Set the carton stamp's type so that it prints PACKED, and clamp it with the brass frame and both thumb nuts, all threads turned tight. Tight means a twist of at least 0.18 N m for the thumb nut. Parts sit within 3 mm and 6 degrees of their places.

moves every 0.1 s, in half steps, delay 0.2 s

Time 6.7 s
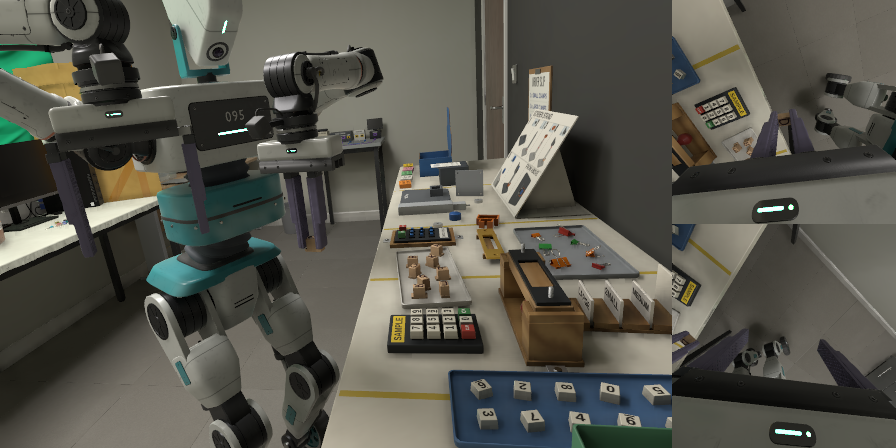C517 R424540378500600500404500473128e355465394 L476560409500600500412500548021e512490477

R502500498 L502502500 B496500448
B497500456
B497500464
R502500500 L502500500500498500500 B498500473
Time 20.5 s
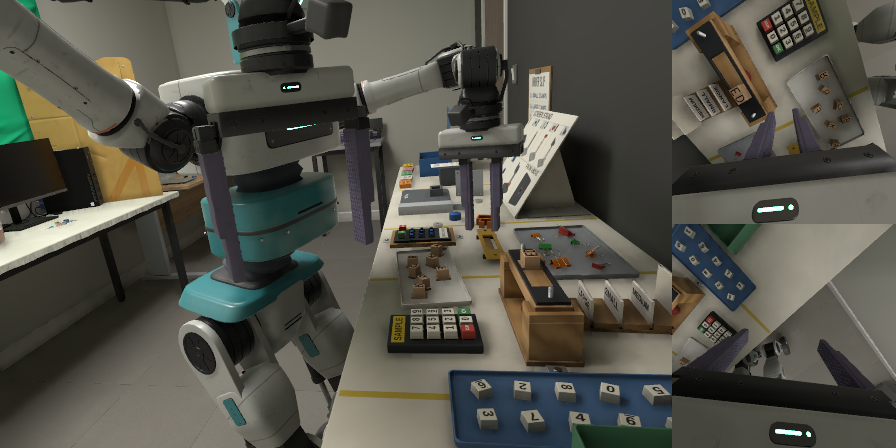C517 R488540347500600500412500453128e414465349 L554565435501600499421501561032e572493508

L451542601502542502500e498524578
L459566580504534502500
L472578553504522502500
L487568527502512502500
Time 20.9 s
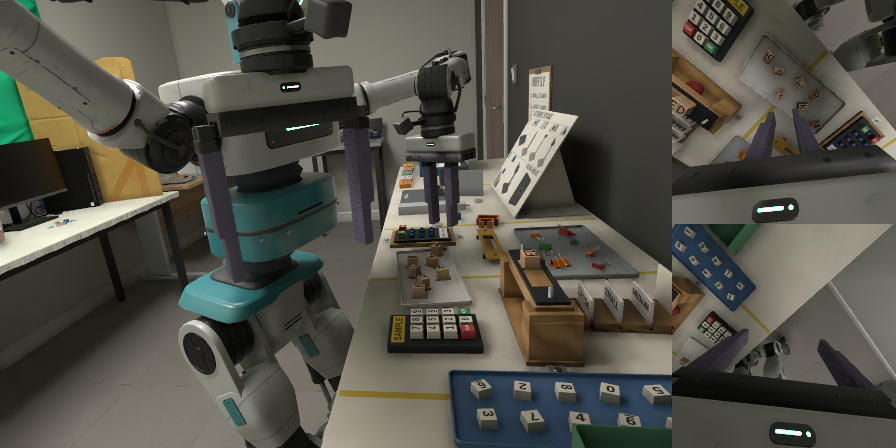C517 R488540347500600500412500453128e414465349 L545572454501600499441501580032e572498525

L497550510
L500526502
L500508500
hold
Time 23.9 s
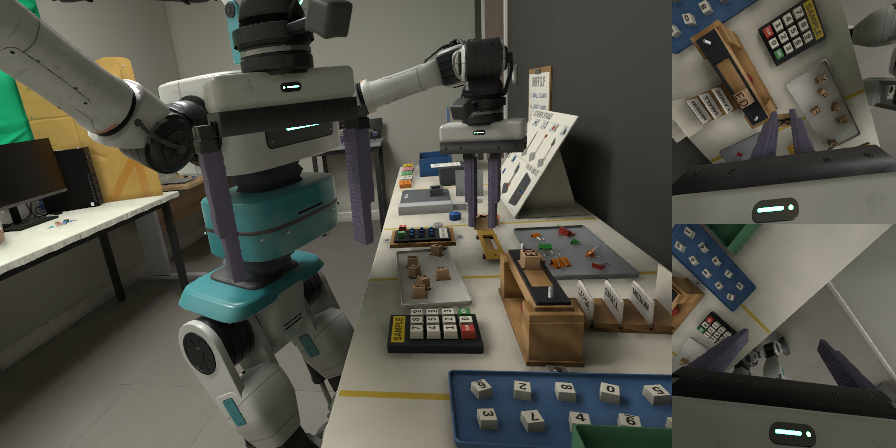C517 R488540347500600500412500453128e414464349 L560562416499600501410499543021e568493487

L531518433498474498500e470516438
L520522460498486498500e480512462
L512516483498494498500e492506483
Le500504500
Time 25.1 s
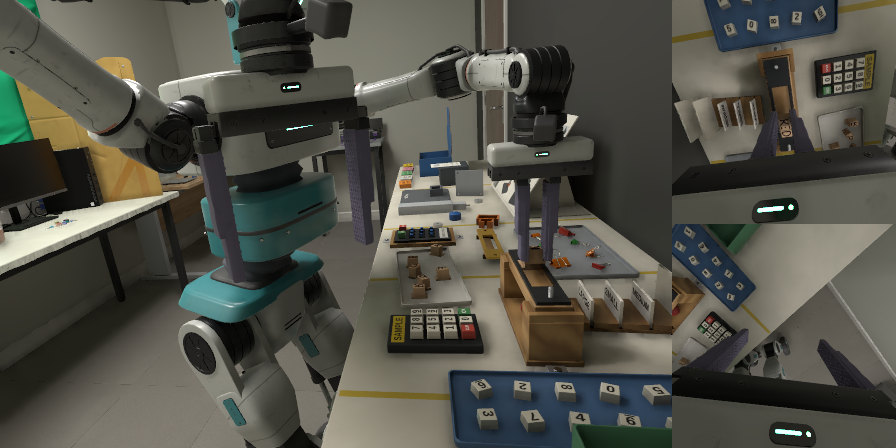C517 R488540347500600500412500453128e414464349 L569571398500600501402500520021e561498472

L500510502
L502508504
L502504504
L500502502500500500511
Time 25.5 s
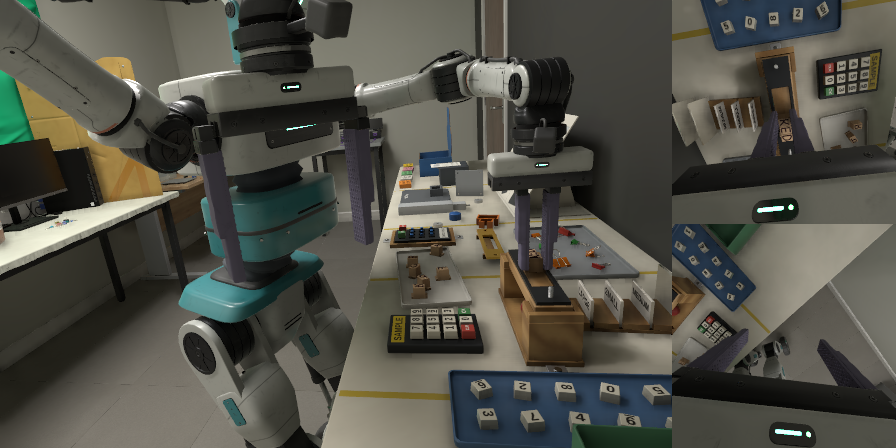C517 R488540347500600500412500453128e414464349 L569573398500600501402500519021e562500472

L500502502
L500504502
hold
L500500500
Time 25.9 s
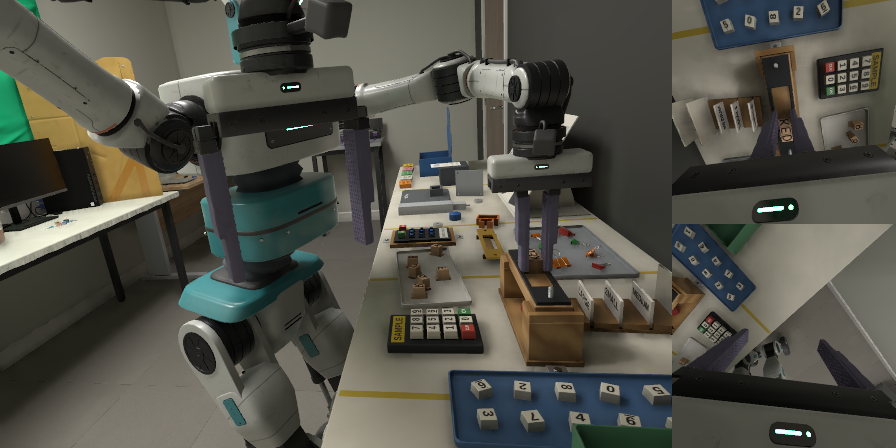C517 R488540347500600500412500453128e414464349 L569574398500600501402500519032e562500472

hold
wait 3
L500482500500500498504
L498464502500498498500
L486462517500490500500
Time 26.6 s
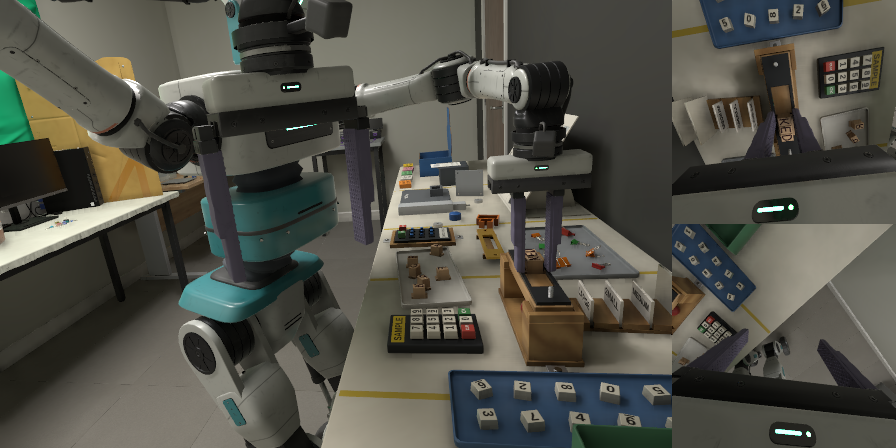C517 R488540347500600500412500453128e414464349 L569573398501600501402500519032e562499472

L472470537500478502500
L457478564500462500500e525468563
L443486582500448500500e526466575
L431494595500440500500e523472581
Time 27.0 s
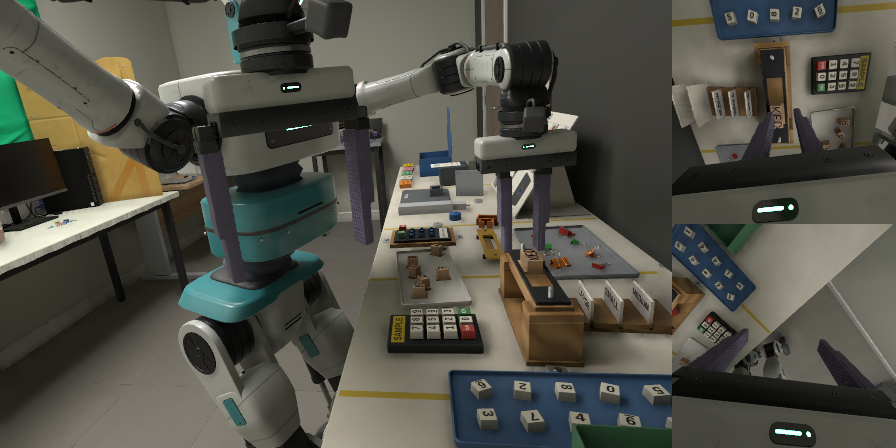C517 R489540347500600500412500453128e414464349 L564566406501600500400501503036e566494481

L427498601500438502500e519476583
L426502603500436502500e514480578
L426508603502436502500e509484569
L427524601502438502500e505492561
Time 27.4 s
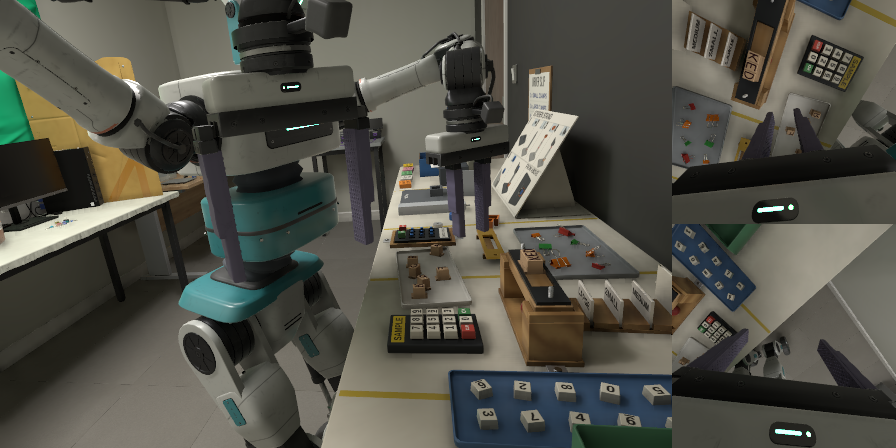C517 R488540347500600500412500453128e414464349 L546565430502600499412501452036e570488499

L434542591502442502500e505500549
L450564571502454502500
L465580548500470502500
L481572524500484502500
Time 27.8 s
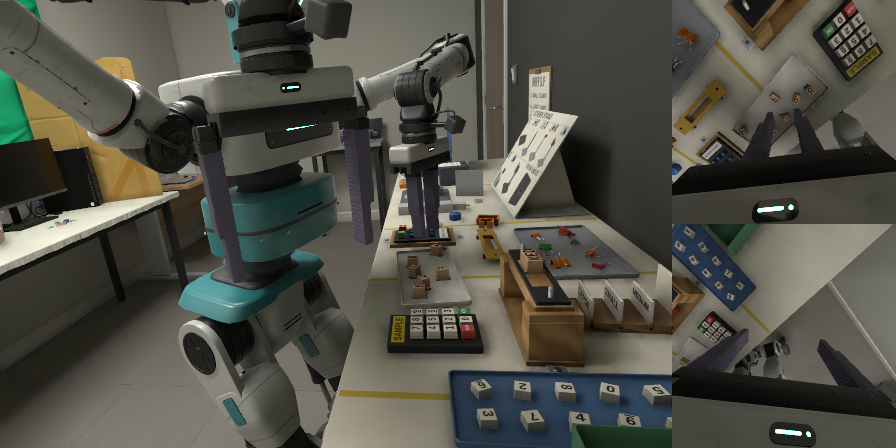C517 R488540347500600500412500453128e414465349 L535573447501600500434501425036e571488509

L493550509
L500526502
hold
hold
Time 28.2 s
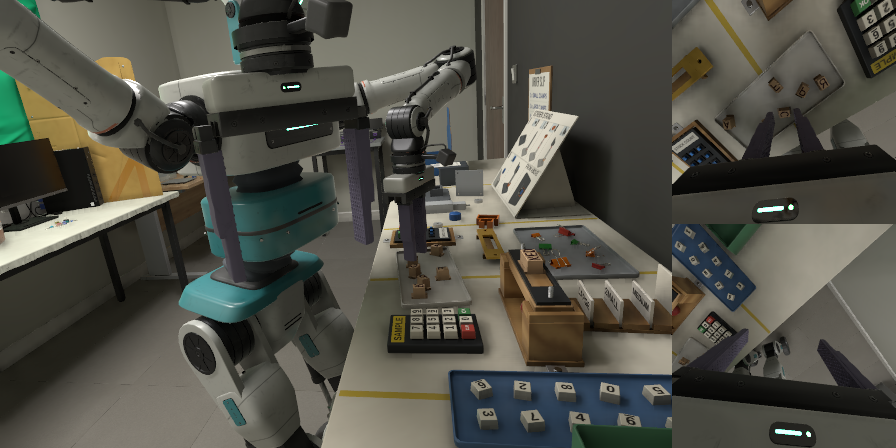C517 R488540347500600500412500453128e414464349 L532585450501600500440500420036e572494509

hold
L500518498
L500534498
L500538500502500502500
L500532500502500502478
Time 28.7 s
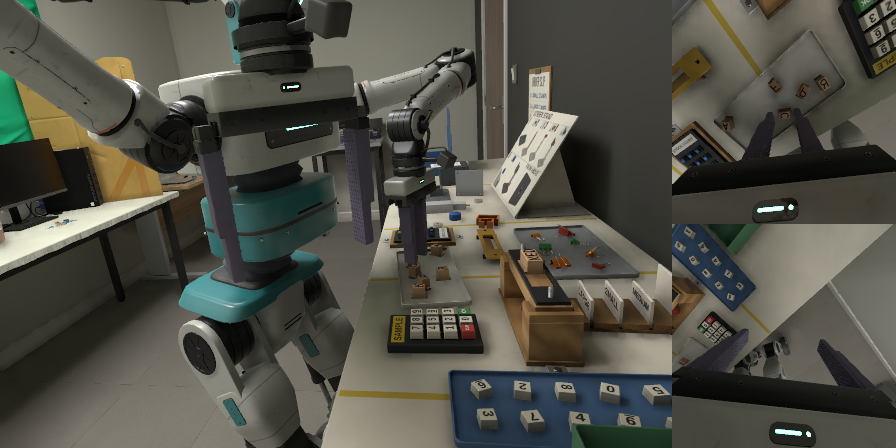C517 R488540347500600500412500453128e414464349 L532588450500600500440500420036e573497508

L500520500500500500500
L500508500
hold
hold
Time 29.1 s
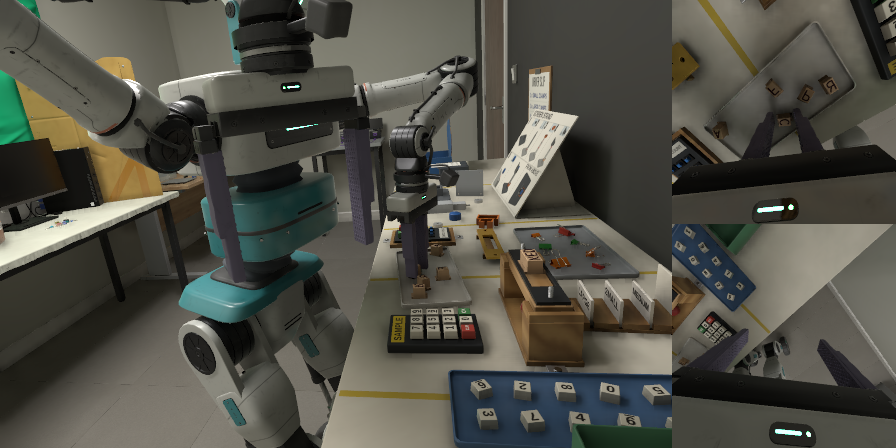C517 R488540347500600500412500453128e414464349 L532594450500600501440500420031e573500507

hold
hold
L500476500
L500446498e497464512
L505418492500504500500e491446511
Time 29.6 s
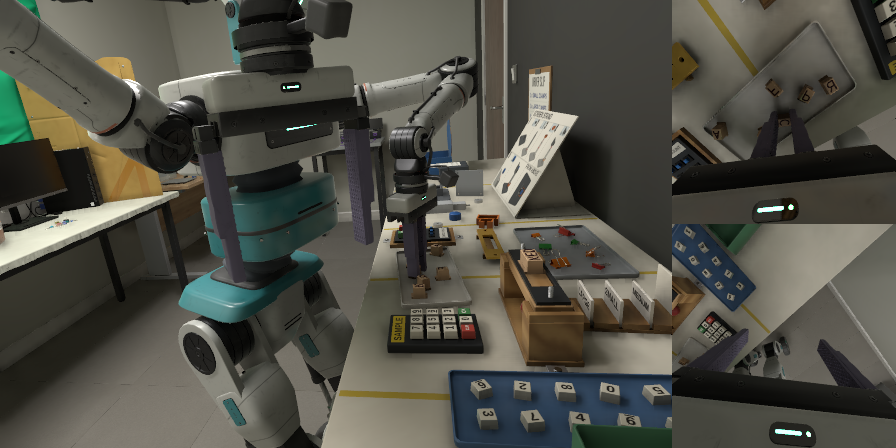C517 R488540347500600500412500453128e414464349 L532592450500600500440500420021e573499507

L512400481500512500500
L527400457502524500500
L544416432502538500500
L556442414500550500500
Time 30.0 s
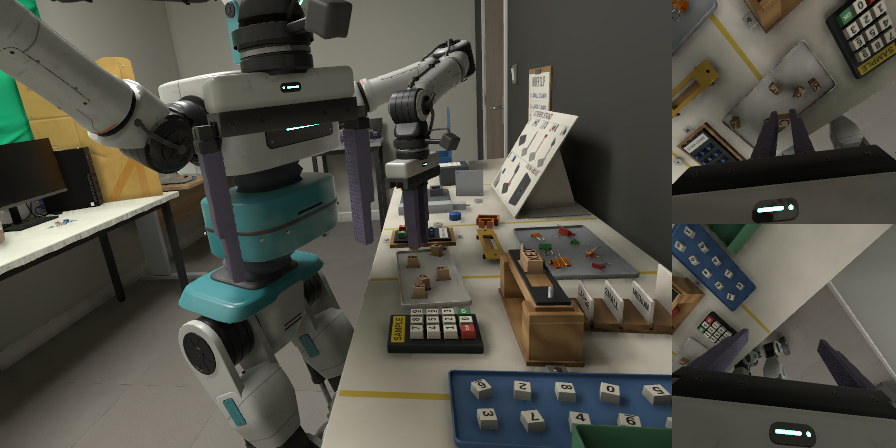C517 R488540347500600500412500453128e414465349 L537569443500600500430500429021e571488509

L563466402500556500500
L568486397500560500500e490510424
L568498393498560498500e485516418
L570502393498560498500e481522419
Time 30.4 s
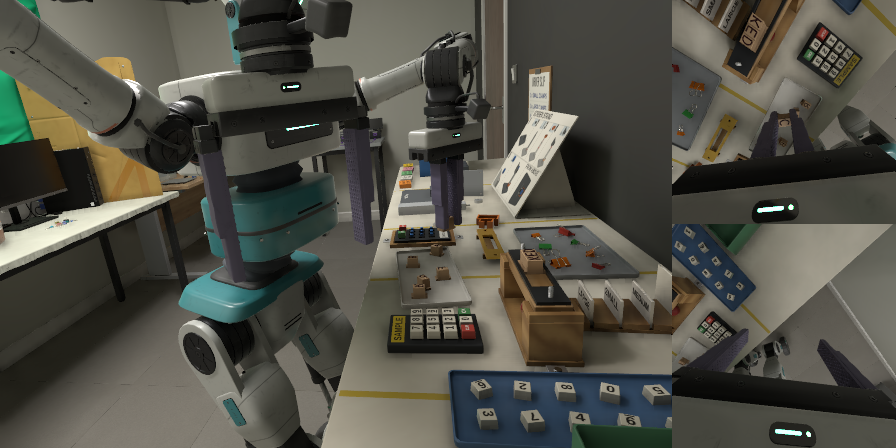C517 R488540347500600500412500453128e414464349 L548563424499600501409499459021e569488496

L570506395498560498500e473526415
L563510404498554498500e467526416
L553514419498546498500
L539518442498534496500
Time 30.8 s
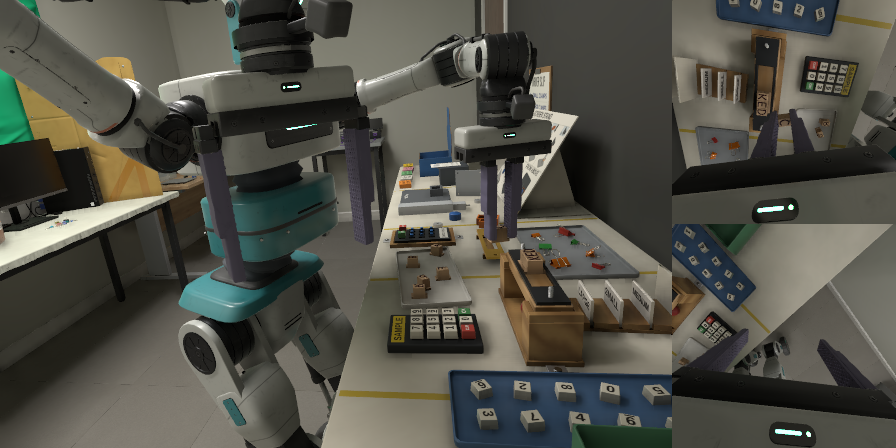C517 R488540347500600500412500453128e414464349 L562563402498600502400498502021e563493476

L526520467498520496500
L514514485498510498500
hold
hold
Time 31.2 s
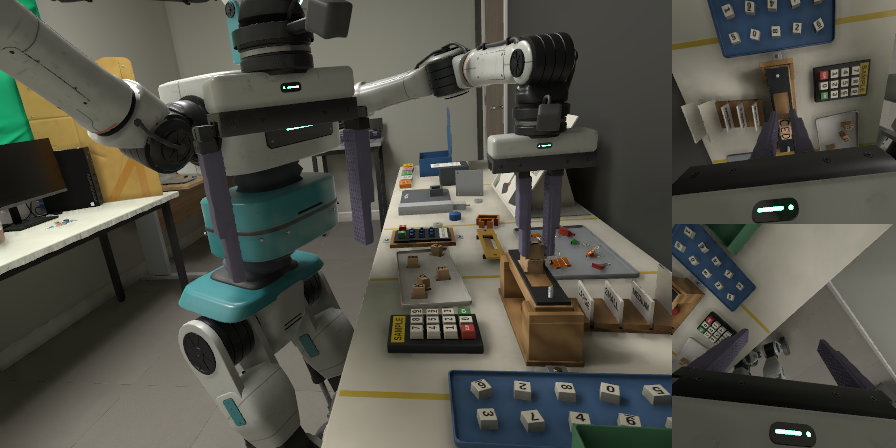C517 R488540347500600500412500453128e414464349 L568566394500600501402499520021e558497468

hold
L502510500
L502520498498498498500
L500524498
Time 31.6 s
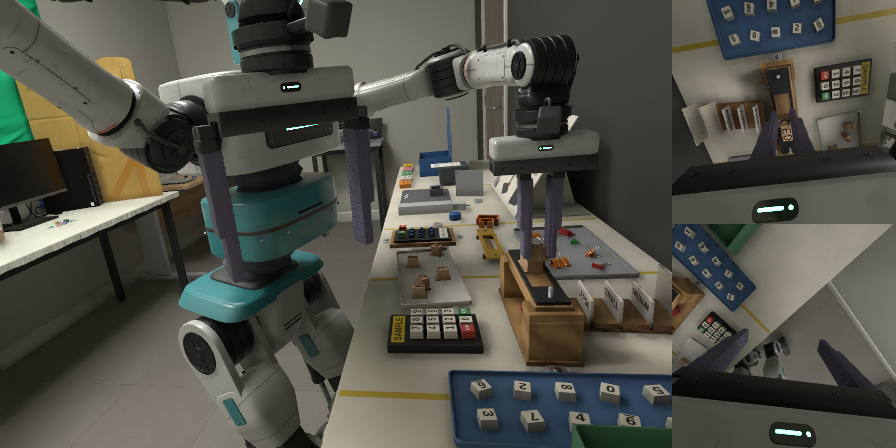C517 R488540347500600500412500453128e414464349 L568568394500600501402500519021e559498468

L500522500500500500500
L500518500
L500514500
L500510502
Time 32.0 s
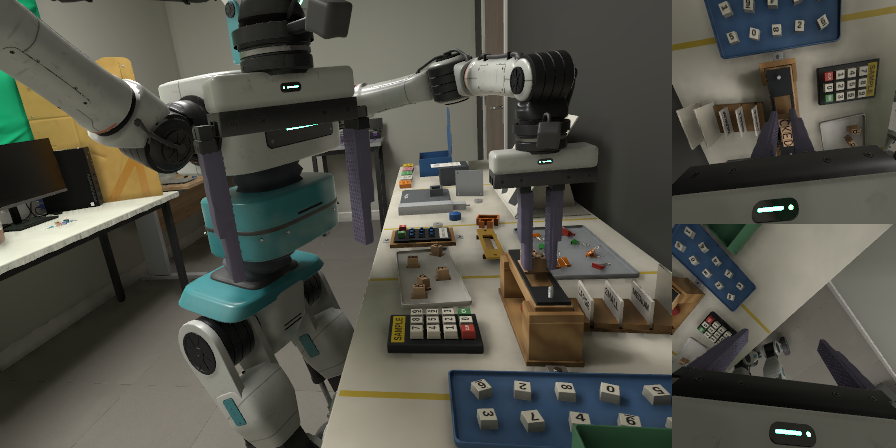C517 R488540347500600500412500453128e414464349 L568572393500600500402500519021e559500468

L501508506
L501506506
L502504502500500500511
L500502502
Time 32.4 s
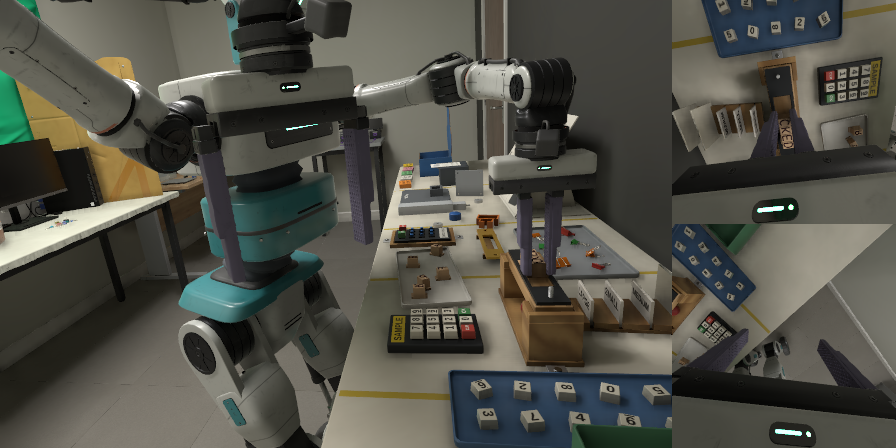C517 R488540347500600500412500453128e414464349 L568574394500600500402500519021e560501469

L500504502
hold
hold
hold
hold
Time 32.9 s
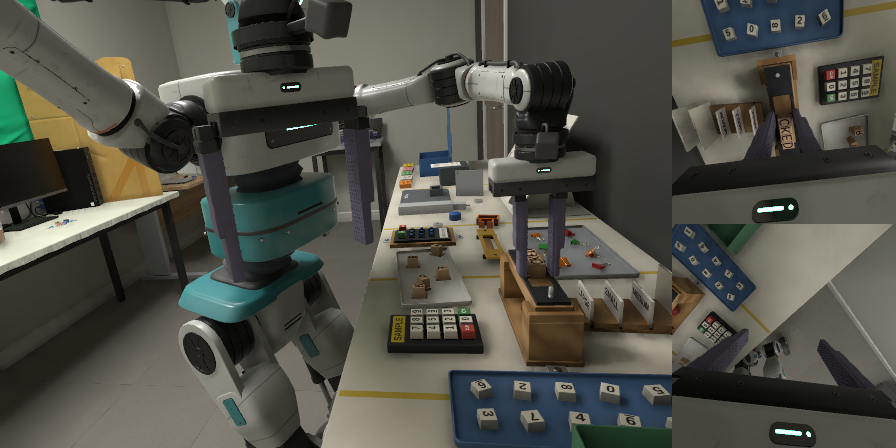C517 R488540347500600500412500453128e414464349 L569574394501600500402500519032e560501469

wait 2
L500480500500500500504
L500464502500498500500
L496462516500486500500e506470515
L492472533500470500500
L488480557500450500500
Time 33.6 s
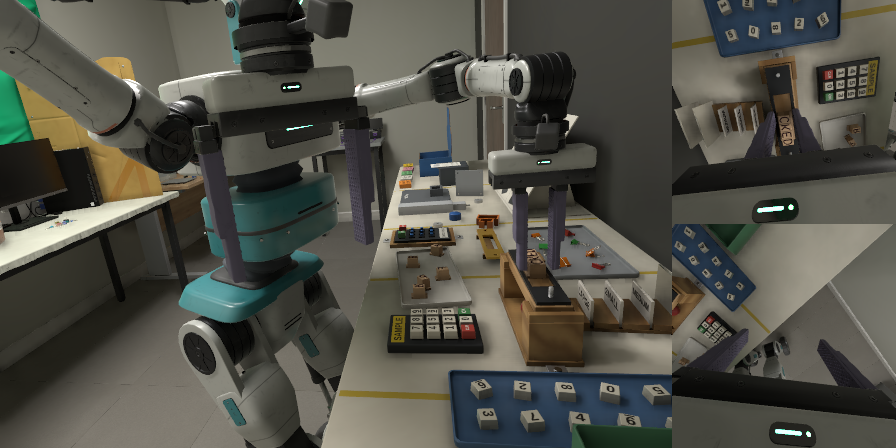C517 R488540347500600500412500453128e414464349 L568569395500600500402500517036e560497470

L484486575500434502500
L480490588500420502500e533476588
L475496598500412502500e526472589
L475498602502410502500
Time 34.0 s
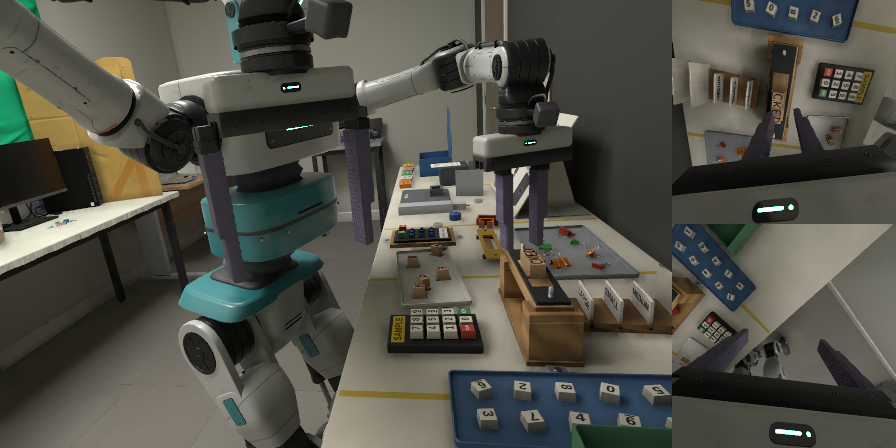C517 R488540347500600500412500453128e414465349 L565565411501600499405501468036e567492486

L477500604502410502500
L477502602502410500500
L477500602502410500500e502484593
L477500602500410502500e494484594
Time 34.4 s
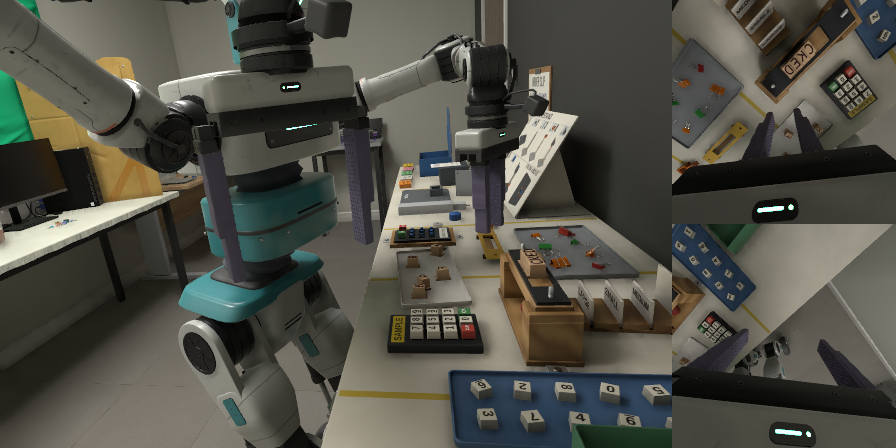C517 R488540347500600500412500453128e414464349 L560565433501600500446500416036e571488507

L475500602500408502500
L477502602502408502500
L477508602502410502500
L477524600502412502500
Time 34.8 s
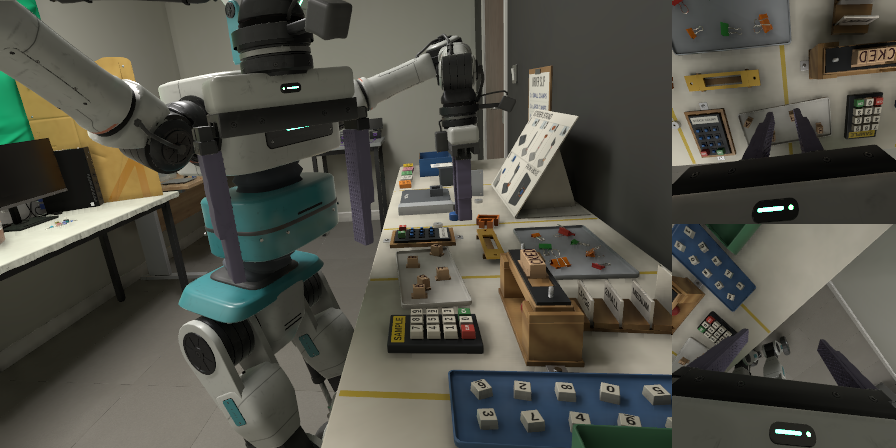C517 R488540347500600500412500453128e414465349 L555565452501600499503499400036e569486528

L480542592502418502500e474528588
L484566569502438500500e483534561
L489580543502460500500e494536534
L494570521502480500500e501526506
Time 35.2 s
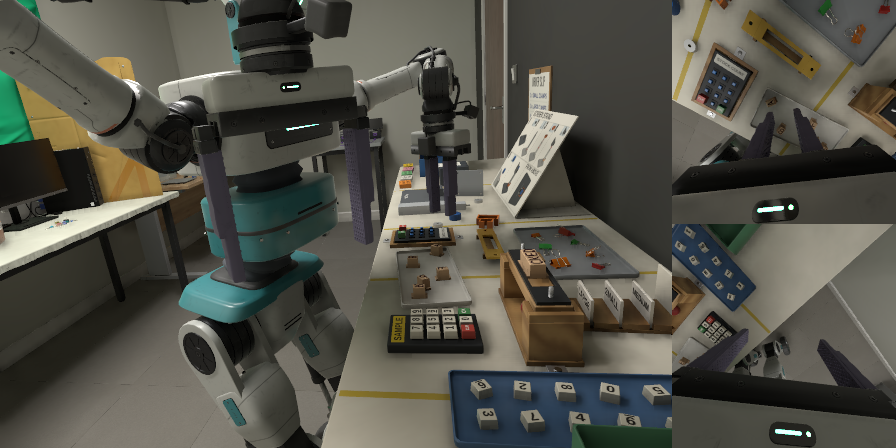C517 R488540347500600500412500453128e414464349 L551572473500600499562499421036e564493547

L499548508
L500524500500500500500
L500508500
hold
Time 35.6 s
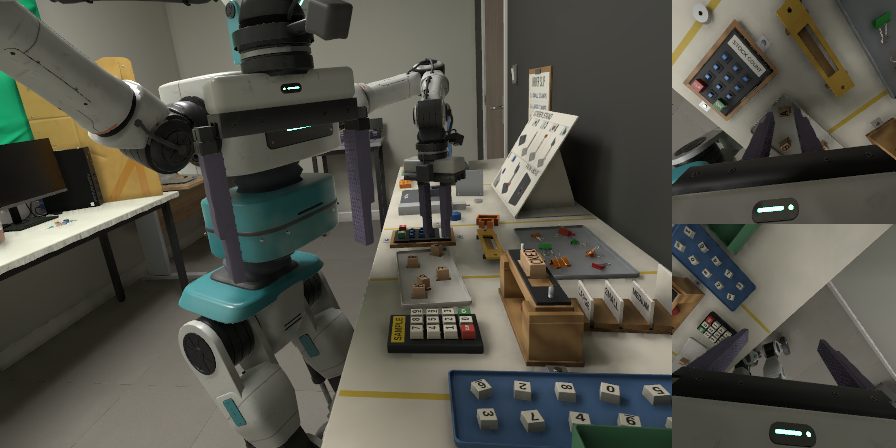C517 R488540347500600500412500453128e414465349 L549585477500600500571500430036e564497548

hold
L502516500
L502532500
L500538502
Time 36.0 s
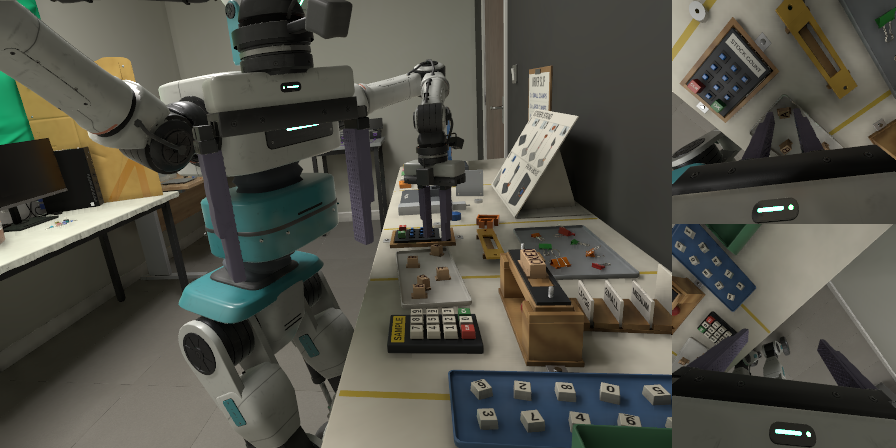C517 R488540347500600500412500453128e414465349 L549586477500600500571500430036e565498548

L500532502500500500478
L500520500
hold
hold
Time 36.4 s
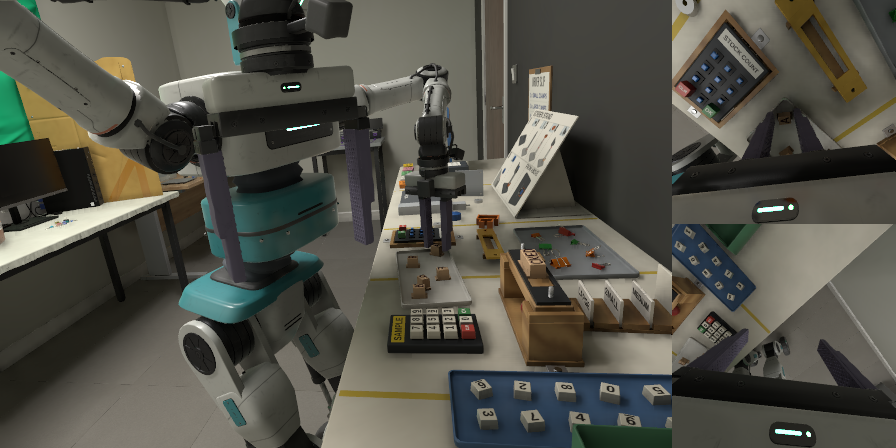C517 R488540347500600500412500453128e414465350 L549593477500600500571500430035e566500546

hold
hold
hold
L500478500
L500450498
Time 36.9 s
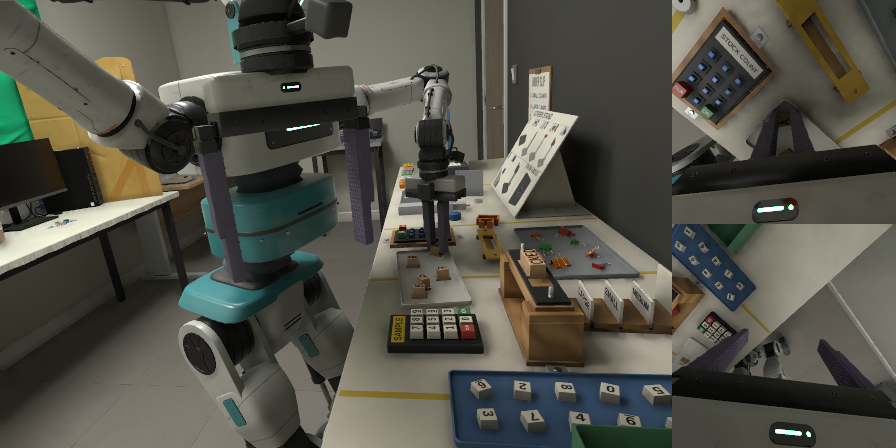C517 R488540347500600500412500453128e414465349 L549594477500600500571500430021e566500546

L503420492500504500500
L504402484500514500500
L508402461502534500500
L513414435502556500500
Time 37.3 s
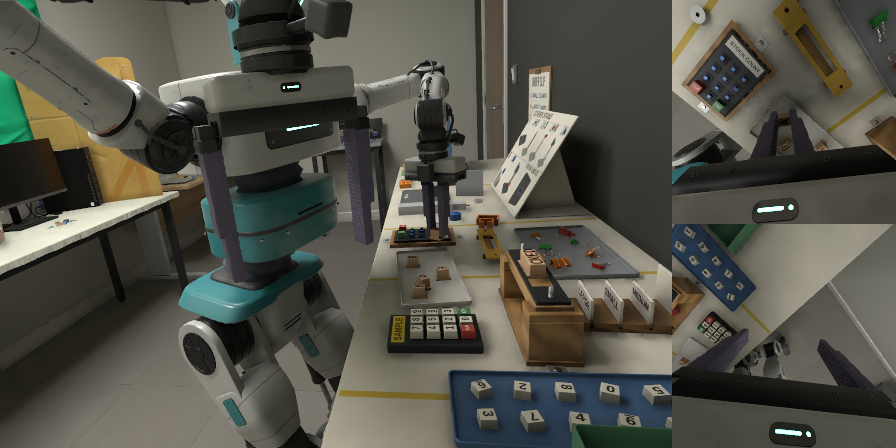C517 R488540347500600500412500453128e414465349 L550575475501600499566499425021e564495548

L518438411502572500500
L521462400500582500500
L521482396500588500500e521484400
L521494396498588500500e515492401
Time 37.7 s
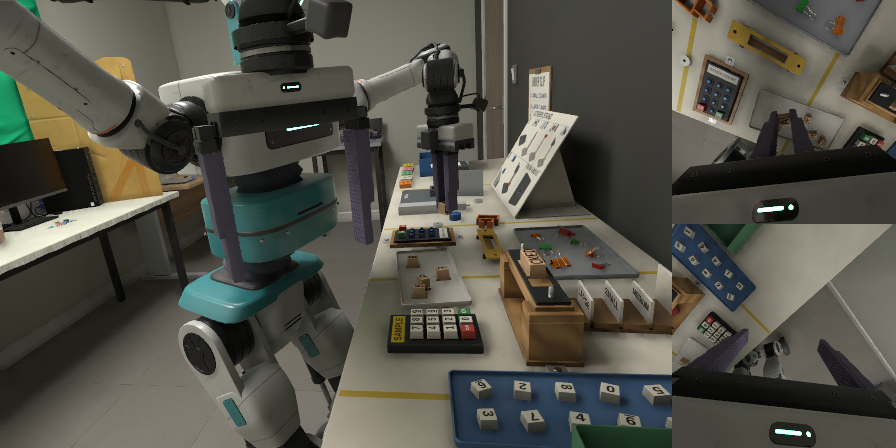C517 R488540347500600500412500453128e414465350 L554563458500600501524501403021e569487531

L521500396498588500500e510502405
L523502396498588500500e504510406
L523502396498588500500e498514405
L523500396498586500500e492516407
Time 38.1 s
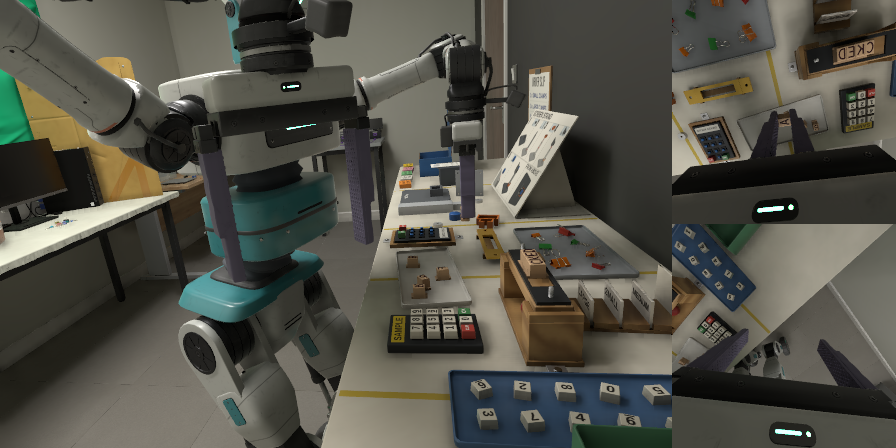C517 R488540347500600500412500453128e414464349 L558563435500600501458501409021e571487508

L523500396498586498500e486520408
L523502396498588498500e478520407
L525504398498588498500e470520406
L525504400498584498500e462522407
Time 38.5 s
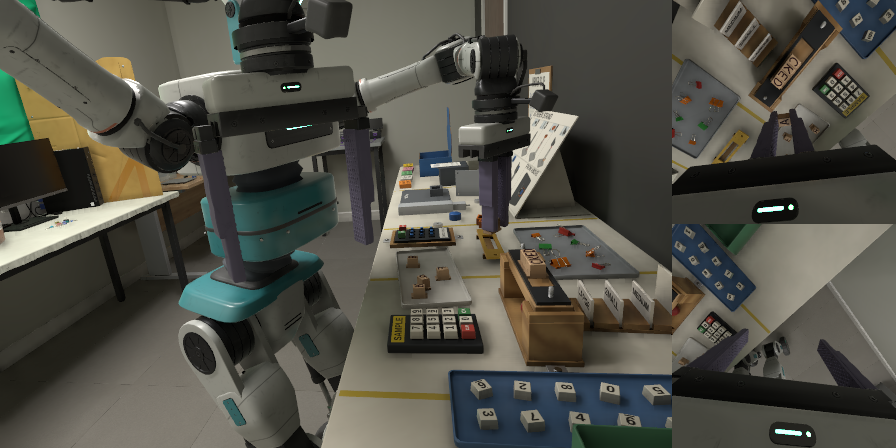C517 R488540347500600500412500453128e414464349 L563562413499600501411500454021e567491487

L521508414498574498500e459522417
L520510428496560498500
L515516451498540498500
L511518473498524498500
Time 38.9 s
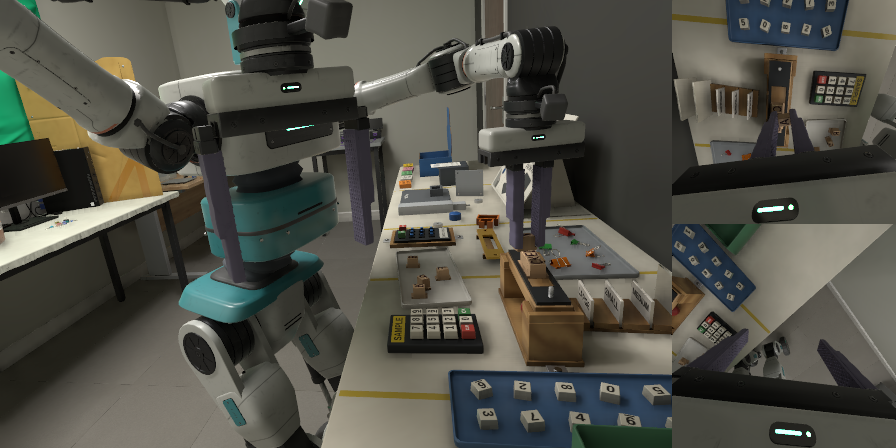C517 R488540347500600500412500453128e414465349 L566564393499600501400499508021e558496468

L507512489498512498500
hold
hold
hold
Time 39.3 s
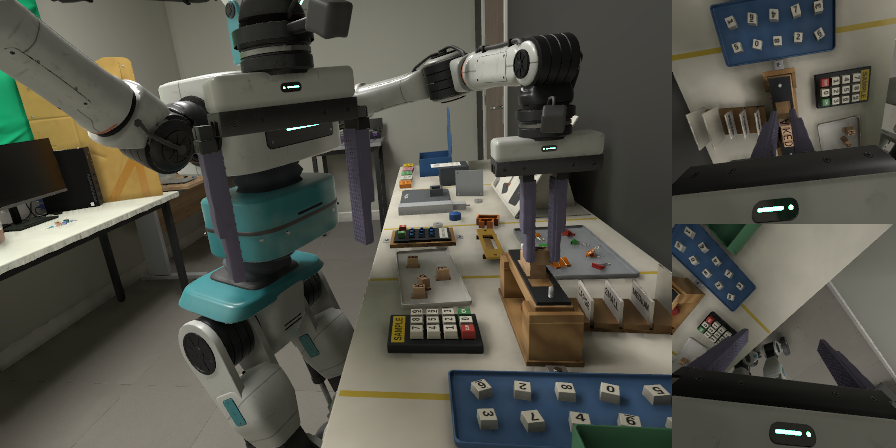C517 R488540347500600500412500453128e414465350 L568566390500600500402500519021e556498464

L502510500
L500520500
L500526500
L500524500
L500518500
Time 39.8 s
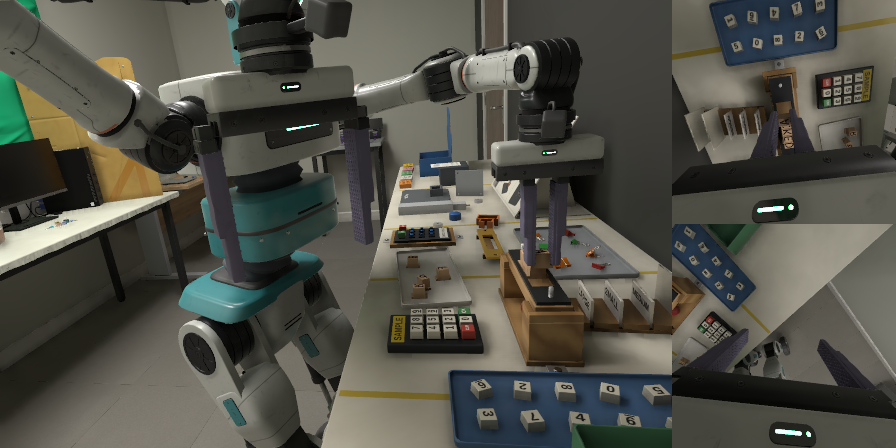C517 R488540347500600500412500453128e414465349 L568570390500600500402500519021e556500464

L500514502
L502510502
L502508504
L502506504
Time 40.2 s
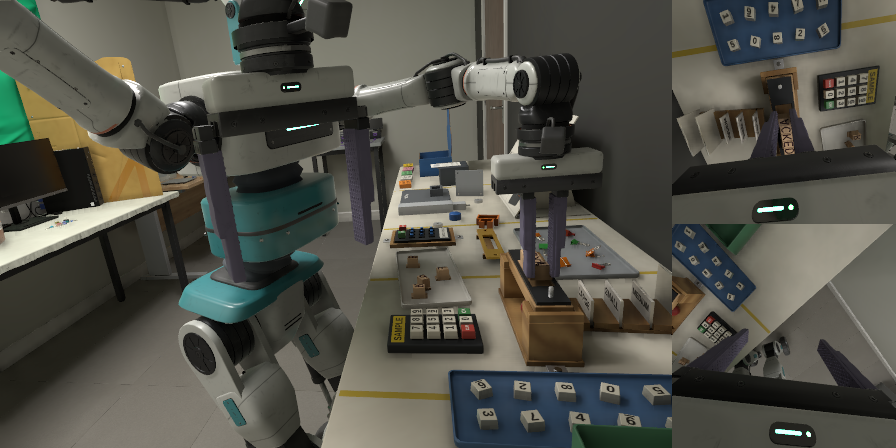C517 R488540347500600500412500453128e414465349 L568573390500600500402500519021e557502464

L502506504502500500511
L502504502
hold
hold
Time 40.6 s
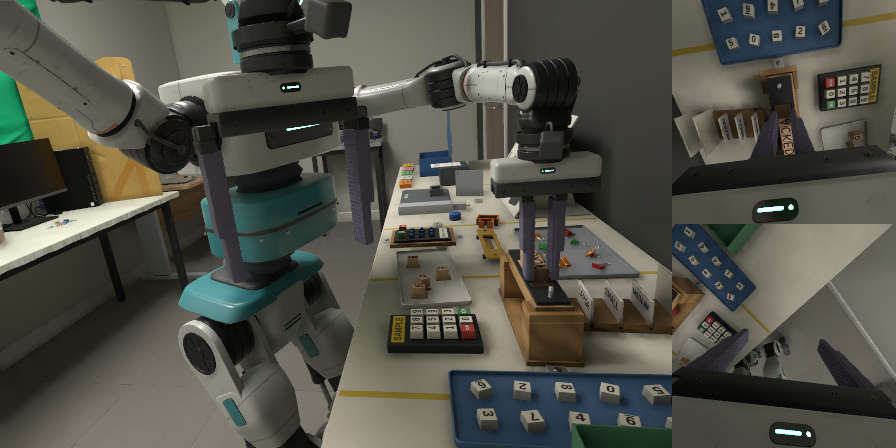C517 R488540347500600500412500453128e414465349 L568574390500600500402500519021e557502465

hold
hold
hold
hold
hold
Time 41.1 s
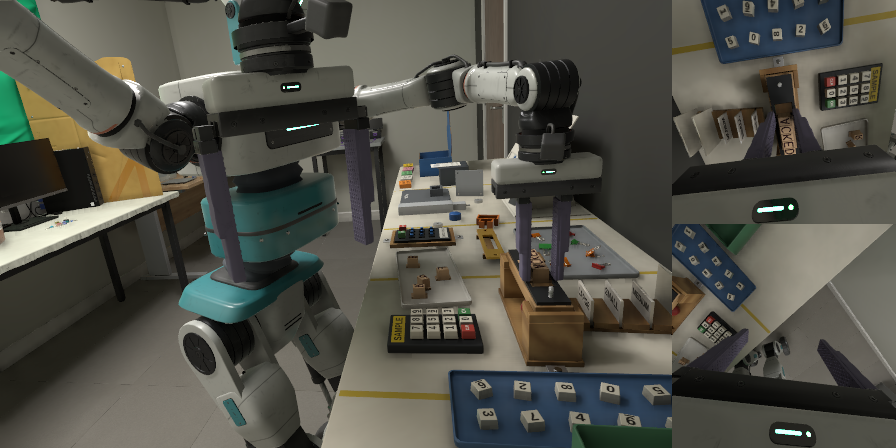C517 R488540347500600500412500453128e414465349 L568574391500600500402500519032e557502465

L498482500500500500504
L498464502500496500500
L491462513500482500500e508470517
L479472528500464500500
L467480547500442500500
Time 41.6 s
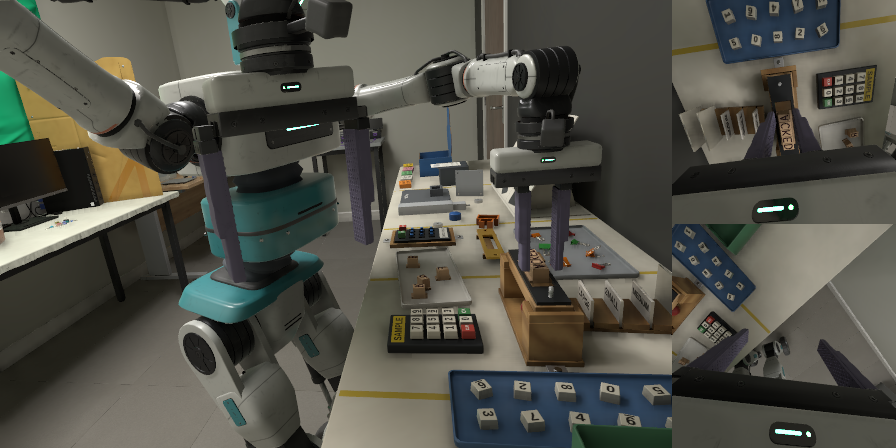C517 R488540347500600500412500453128e414464349 L567568392500600500401500513032e558499466

L457486562500422500500
L450492569500410500500e529470566
L448496571500406502500e524472561
L446500573502406502500e518474558
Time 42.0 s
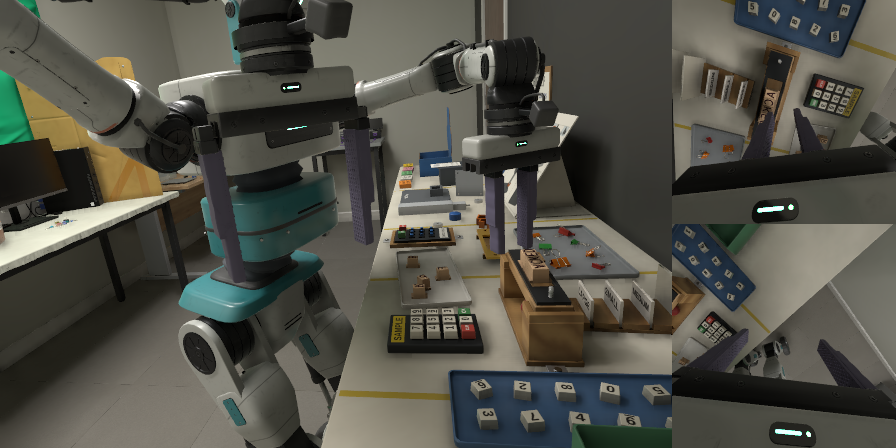C517 R488540347500600500412500453128e414464349 L557565406501600499412501452036e564493479

L446500575502406502500e514476554
L446502575500404502500e510474553
L446506573500404502500e507474549
L446520573502406502500
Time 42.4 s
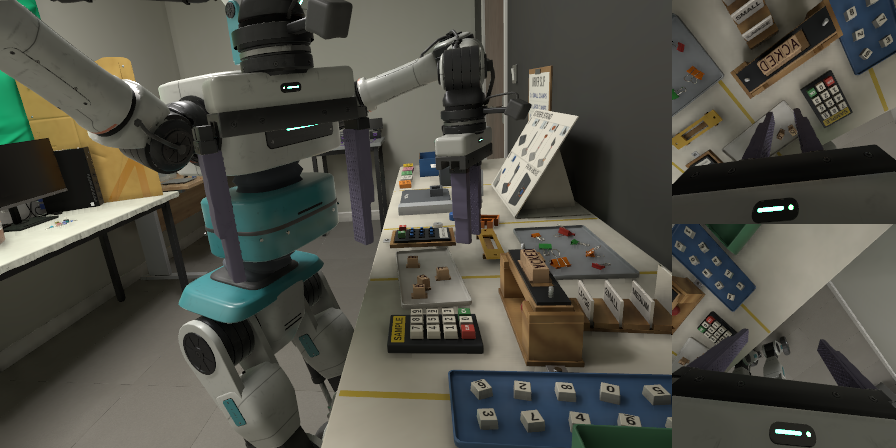C517 R488540347500600500412500453128e414465349 L547565420501600499457500410036e568487491

L450538569502410502500
L462564554500428502500
L472580537500450502500
L484572518502472502500
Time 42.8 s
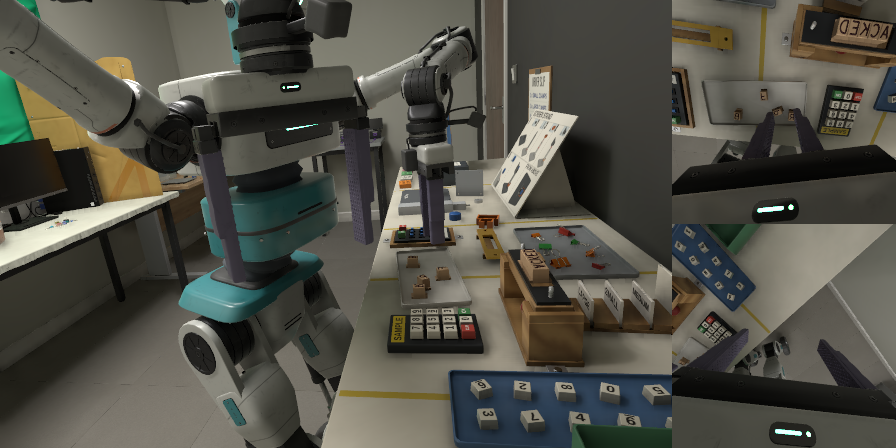C517 R488540347500600500412500453128e414465349 L536573434501600499519499402036e569486499

L495554506e503518488
L500528500e501508492
L500508500
L500500500
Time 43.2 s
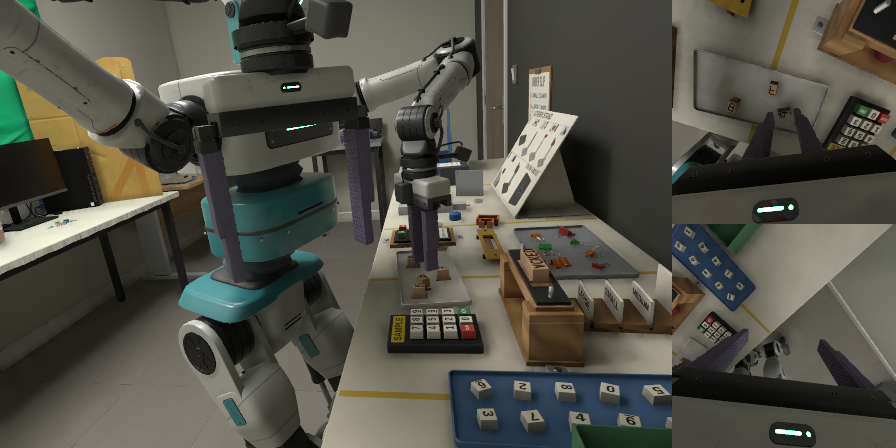C517 R488540347500600500412500453128e414464349 L534585437500600500531500405036e570490497

hold
L500502500
L500518500
L500534500
L500538500
L500530498498500498478
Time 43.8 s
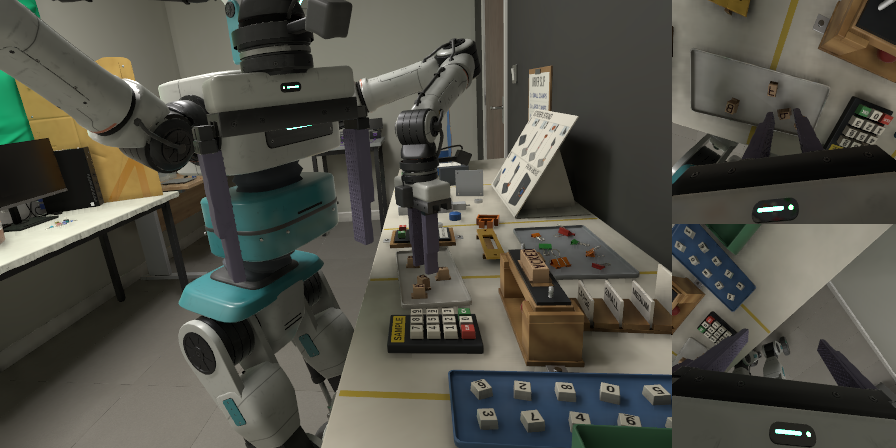C517 R488540347500600500412500453128e414464349 L534589437500600500531500405036e570493496

L500520498
L500508500500500500500
hold
hold
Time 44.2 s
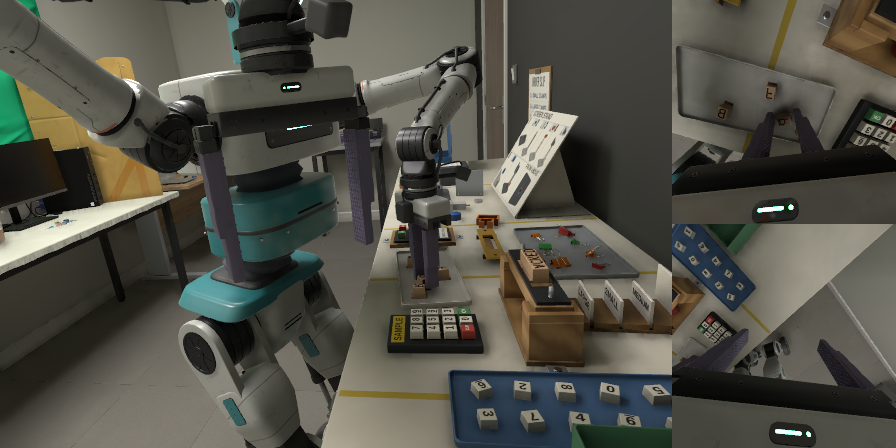C517 R488540347500600500412500453128e414464349 L534594436500600500531500405021e571496495

hold
hold
L500476500
L502446498
L505416494500508500500e494452519
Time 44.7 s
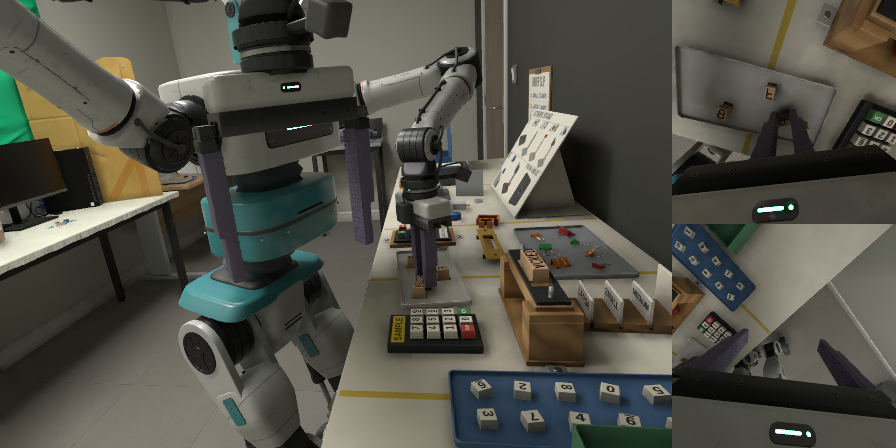C517 R488540347500600500412500453128e414464349 L534592436500600500531500405021e571495495

L508398485500518500500e488444515
L522398464502542500500
L536414446502566500500
L544444432500580500500
